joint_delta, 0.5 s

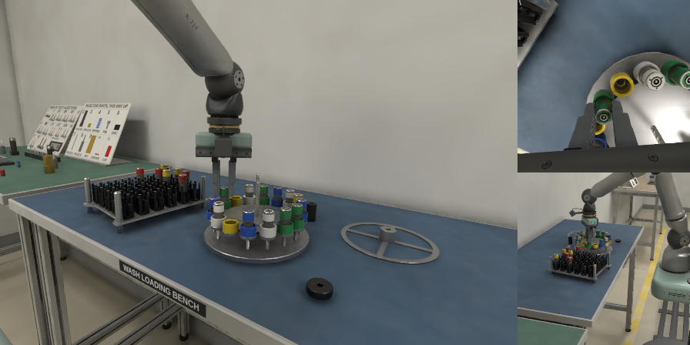R joints -33 17 -28 109 10 56 -38, 489 67 85, 0 0 -100, 61 -80 0, 18. Torso joints 436. Camera 63 -293 243, 82 53 -21, 55 -84 3

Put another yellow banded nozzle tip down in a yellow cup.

R501502501502502495499515
